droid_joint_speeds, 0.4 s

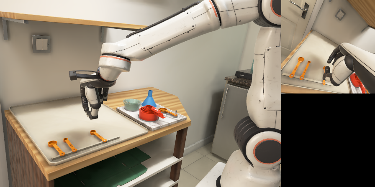R joints -32 2 118 -67 50 75, 586 188 1000, 13 -5 -99, 93 -34 14, 5, tips 25 48 154, 26 85 157, 9 61 105, -14 57 94, -31 56 85. Torso joints 467. Base. Camera -15 648 1328, 60 -75 -30, -76 -64 9

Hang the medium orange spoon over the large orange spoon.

[-0.35, 0.71, -0.91, -0.21, 1.50, 0.38, 0.97, 0.000, 0.000, 0.000, 0.000, 0.000, 0.000, 0.000, 0.000, 0.000, 0.000, 0.000, 0.000, 0.000, 0.000, 0.000, 0.000, 0.000, 0.000, 0.000]
